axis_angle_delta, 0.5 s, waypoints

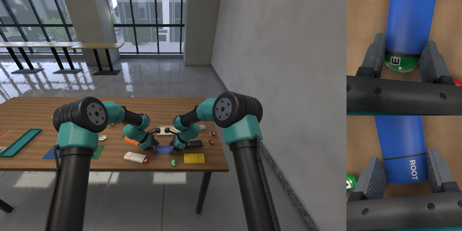R 663 -29 21, 5 56 -83, 100 -8 1, 59. L 673 72 23, 2 -60 -80, -99 8 -8, 49. Camera 57 -4 716, 80 -4 -59, -5 -100 0

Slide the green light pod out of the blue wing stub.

right position: 0.1 0.1 -0.1; rotation: -0.09 -0.99 0.10 0.5; gripper: 4.9
left position: 0.1 1.4 -0.1; rotation: 0.10 -0.47 -0.88 0.2; gripper: 3.9
